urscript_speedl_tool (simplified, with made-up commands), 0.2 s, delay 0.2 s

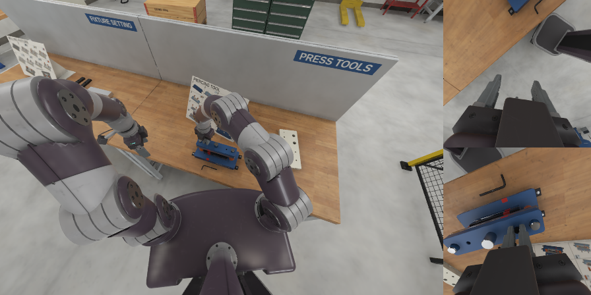R -89 724 461, 0 100 0, -89 0 46, 12. L -332 552 321, 0 100 1, 36 1 -93, 66. Base. Camera 866, 0 86 50, 100 0 0

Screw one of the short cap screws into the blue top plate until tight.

right: speedl(in_tool([0.004, 0.002, 0.000, 0.03, -0.03, 2.08]), a=5)
right: rq_move(254)
left: speedl(in_tool([0.000, 0.000, 0.000, 0.00, 0.00, 0.00]), a=5)
left: rq_move(76)
set_base([0.000, 0.000, 0.00])
